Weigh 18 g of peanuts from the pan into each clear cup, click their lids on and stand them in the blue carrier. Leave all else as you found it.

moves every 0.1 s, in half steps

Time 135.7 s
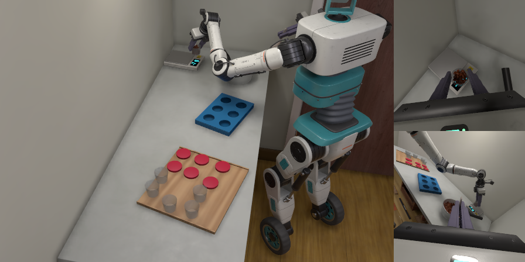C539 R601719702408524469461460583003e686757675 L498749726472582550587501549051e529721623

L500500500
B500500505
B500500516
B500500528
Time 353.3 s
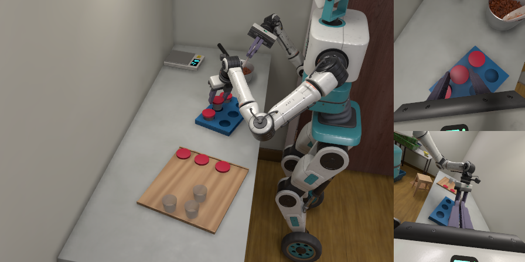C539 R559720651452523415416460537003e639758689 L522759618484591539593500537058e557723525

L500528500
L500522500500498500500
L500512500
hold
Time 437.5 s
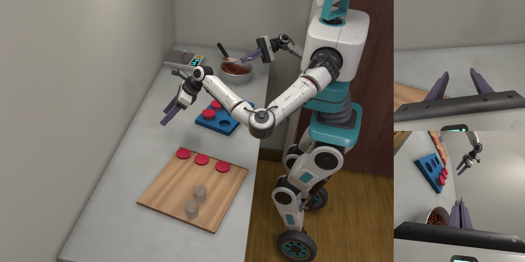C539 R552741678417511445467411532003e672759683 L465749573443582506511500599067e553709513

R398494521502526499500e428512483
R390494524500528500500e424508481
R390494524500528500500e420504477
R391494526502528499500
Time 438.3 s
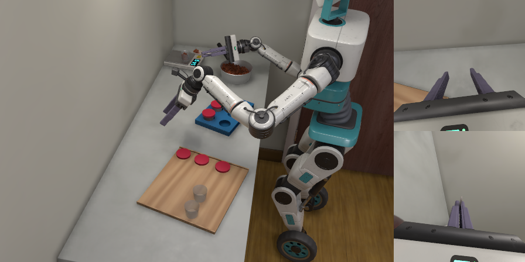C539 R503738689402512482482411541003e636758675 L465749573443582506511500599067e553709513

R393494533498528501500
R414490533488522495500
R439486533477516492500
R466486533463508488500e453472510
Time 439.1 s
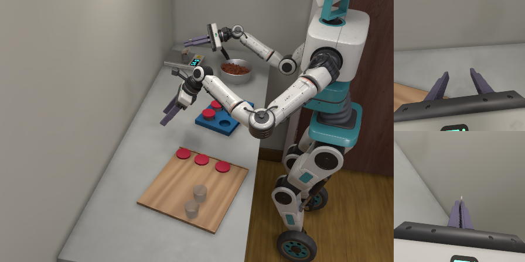C539 R484731703403521489479441578003e612746677 L465749573443582506511500599067e553709513

R491474534464500490500
R493474533466500491500
R493476533468500491500
R491480534468500491500
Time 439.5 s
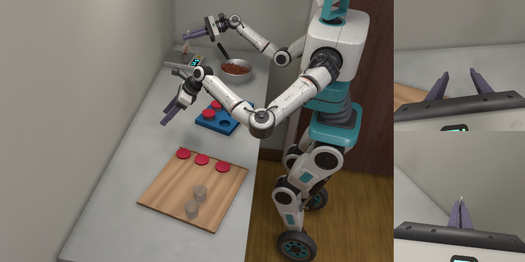C539 R482725710404524483475466591003e606739684 L465749573443582506511500599067e553709513

R491482534468500491500
R491484534469500492500
R492486536469502492500
R492490531473502493500
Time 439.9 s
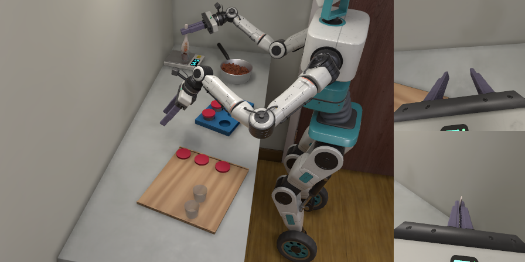C539 R480722717406525478474487596003e601731690 L465749573443582506511500599067e553709513

R493492525477500494500
R495496518484500496500
R497498511491500496500
R499500504
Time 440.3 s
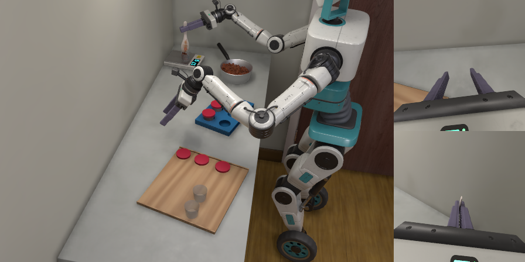C539 R479721721407526474474501596003e599726694 L465749573443582506511500599067e553709513

hold
hold
hold
R501492496504500501500
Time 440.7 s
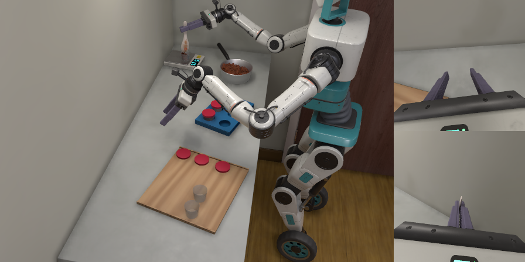C539 R479721721407526475474501597003e599726695 L465749573443582506511500599067e553709513

R505482488509500504500
R514472475516498506500
R529466462521496506500
R561476451519488507500
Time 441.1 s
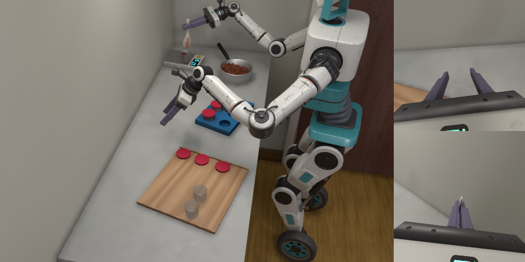C539 R484715715406525476472487595003e600730691 L465749573443582506511500599067e553709513

R591492442512478507500
R607502439510474507500e549558483
R612506440510472507500e552552485
R612508440508472506500e554546491
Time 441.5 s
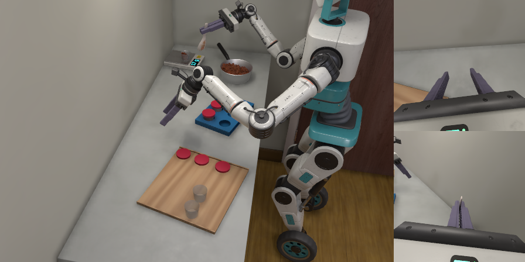C539 R508715702410523462457477587003e611743687 L465749573443582506511500599067e553709513

R613508444508472506500e555540494
R615508444508470506500e555536494
R615508444508470506500e555532496
R615508445510472505500e555530496
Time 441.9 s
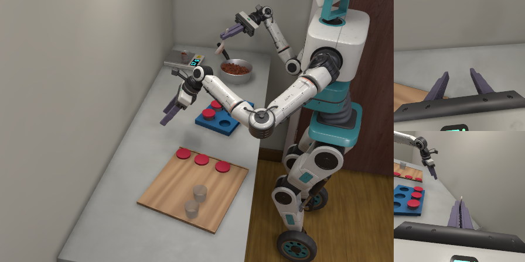C539 R533717690419522446442470576003e624751685 L465749573443582506511500599067e553709513

R615508450510472505500e567528508
R615508450508472506500e587524527
R609512453508472506500e596520537
R578522473502476501500e578508538
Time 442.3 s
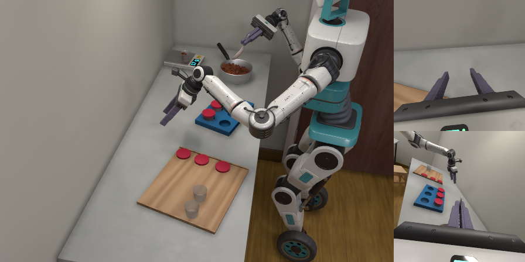C539 R556719680429524434430462561003e642757689 L466749573443582506511500599067e553709513

R537534498497482497500e550498535
R495548518493488492500e520494525
R470558527493496490500e500494513
R475562520496500493500e503502495
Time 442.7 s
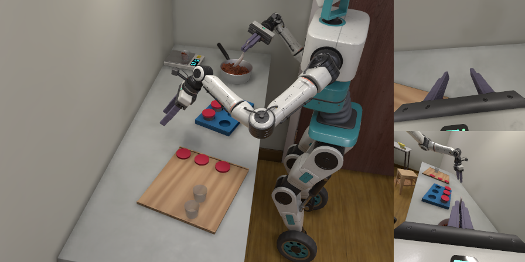C539 R555730683436524427424469557003e647756694 L465749573443582506511500599067e553709513

R490560509
R499552502502502501500
R500542500503502503500
R505530496510500512500
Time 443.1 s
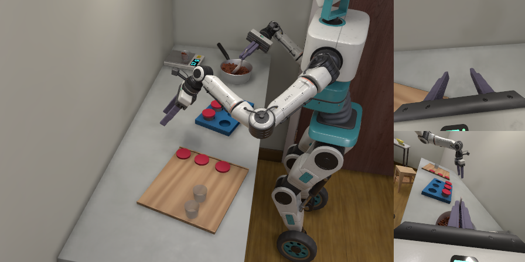C539 R554741684435524428425467557003e651758691 L465749573443582506511500599067e553709513

R510522493516500520500
R518514489520500525500
R521504486520500525500e529510464
R515480487513500517500
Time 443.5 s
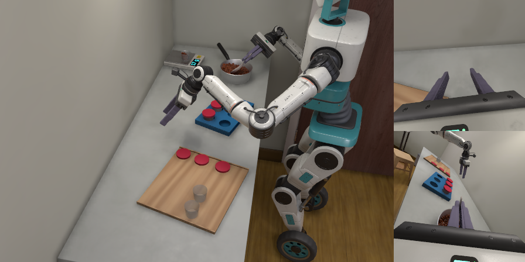C539 R558743681430521432433446551003e657760685 L465749573443582506511500599067e553709513

R510460491507500510500
R508456493507500508500
R512464492510500512500
R514488490517498522500
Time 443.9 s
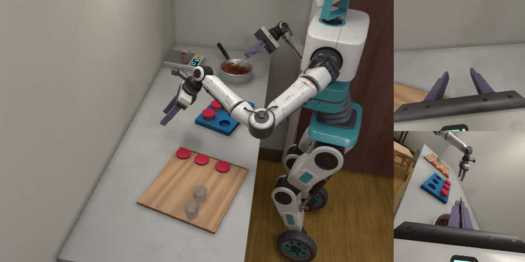C539 R560734679428520433438437547003e658760685 L465749573443582506511500599067e553709513

R515512487521498529500
R514520490521500529500e528506452
R510518493518500526500
R505514494513500517500
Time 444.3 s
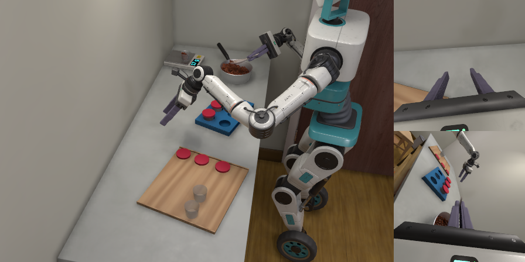C539 R563738677425515435452420537003e664761676 L465749573443582506511500599067e553709513

R501510498507500510500
R502504499504500505500
hold
hold
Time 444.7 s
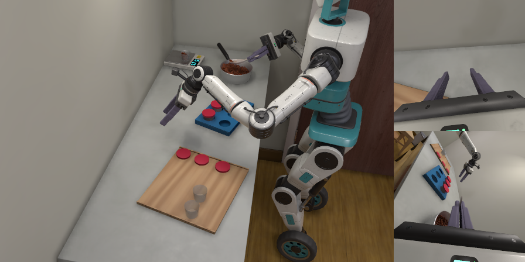C539 R563739677424514436456417534003e665761675 L465749573443582506511500599067e553709513

hold
hold
R507494494499500496500
R516488485496500493500
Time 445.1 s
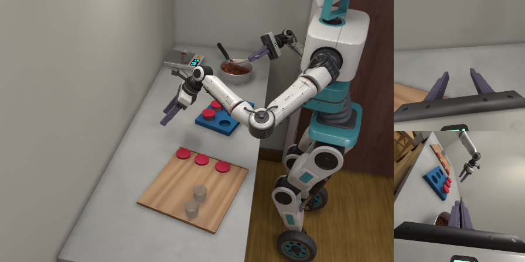C539 R564738676425515436454418535003e666761675 L465749573443582506511500599067e553709513

R532480474490500488500
R540472467486500481500
R525468480480498473500
R501468498473498466500
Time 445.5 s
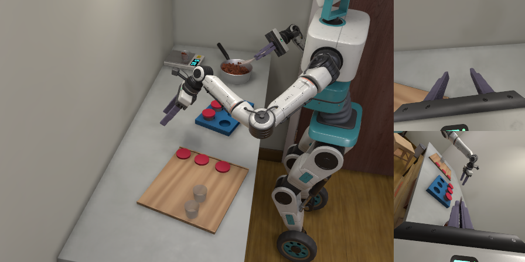C539 R571733671427519435444429542003e669761675 L466749573443582506511500599067e553709513

R479470514467498460500e443498562
R466474527464500456500e430492568
R459480531467500458500e434484567
R461488530472502460500e443482556
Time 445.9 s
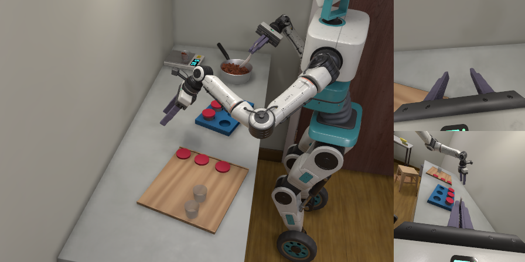C539 R564727676434524428426462555003e656759690 L465749573443582506511500599067e553709513

R468494526476502467500
R475496520481502476500
R481498514487500485500
R490500507493500490500
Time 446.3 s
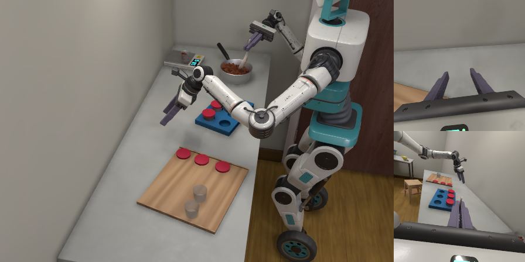C539 R558726681439525425421487559003e648756697 L465749573443582506511500599067e553709513

R499496502499502498500
R505492496506502507500
R514484490511500516500
R520476484514500521500
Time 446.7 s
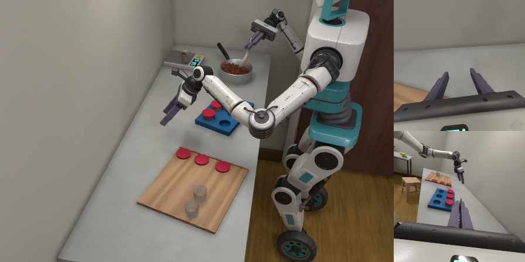C539 R560724679437525427422479559003e649756697 L465749573443582506511500599067e553709513

R524474481517500522500
R522478483517498522500
R516484489513498517500e505504488
R508490493507500510500
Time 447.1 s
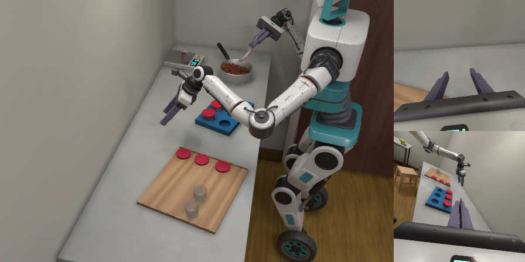C539 R564719676434524429427461556003e652757694 L465749573443582506511500599067e553709513

hold
hold
R500500500
hold
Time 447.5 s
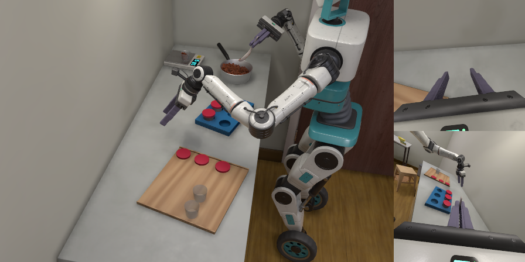C539 R564719676433524429427460556003e652757694 L465749573443582506511500599067e553709513

hold
R507496496501496502500
R516490489502492506500
R527482480505484509500
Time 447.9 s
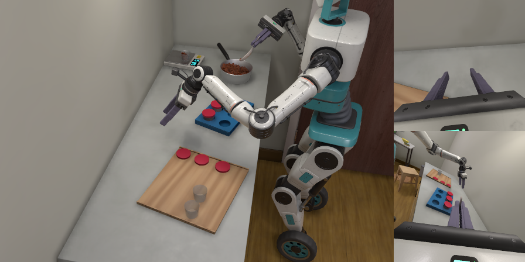C539 R567718674436523427426458552003e652757694 L465749573443582506511500599067e553709513

R539474470506478513500
R551466462508470519500e508490529
R562462457509464522500e512486540
R564460456509462522500e512480547
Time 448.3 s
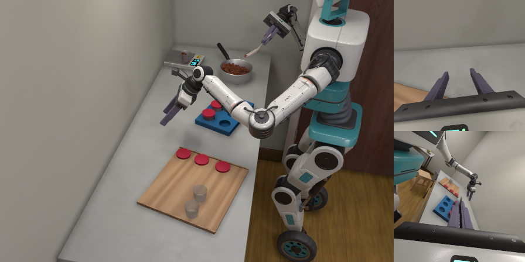C539 R578710666451520415423444531003e653755700 L465749573443582506511500599067e553709513

R561460459509462522500e500478542
R551466468508468519500e488484529
R539474476504474515500e491486526
R527484484503482512500e499486525
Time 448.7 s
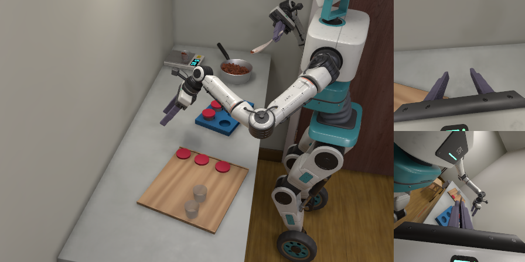C539 R589703659469519407427433511003e653751707 L465749573443582506511500599067e553709513

R514490492502490506500e504488520
R507494496501494502500e503494510
hold
hold
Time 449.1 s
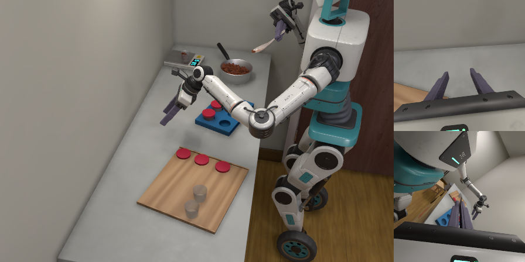C539 R590702659472519406428431508003e653749710 L465749573443582506511500599067e553709513

hold
hold
B500500495
B500500484
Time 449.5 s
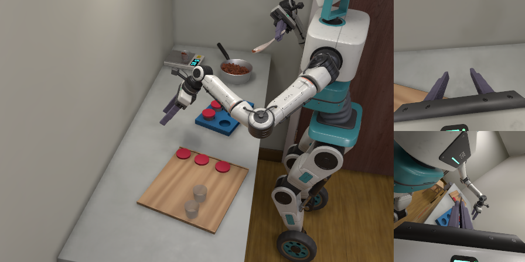C539 R591703659471519406428432508003e653749710 L465749575443582507512500599067e552709514

B500500471
R501500502501502502500 L499500504 B500500460
B500500449
R501500502500500500500 B500500440
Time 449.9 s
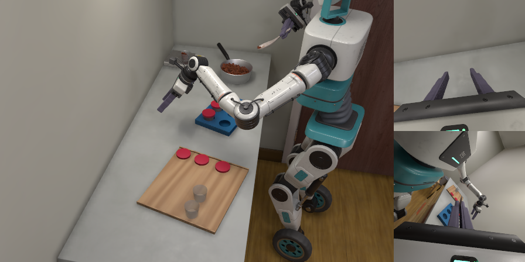C539 R598702666458519412430431519003e666750708 L462749600444582515525500597067e542709526

L501498502 B500500433
B500500428
B500500426
L500500500 B500500426
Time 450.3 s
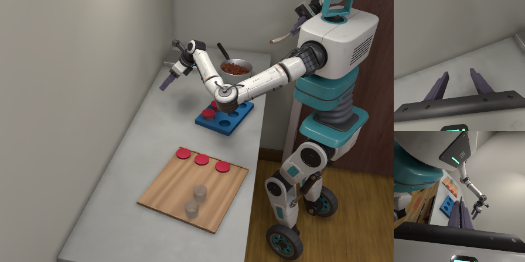C539 R612703676439519423436431533003e687749702 L465749641449582526546500589067e526709550

B500500428
B500500432
B500500439
B500500448
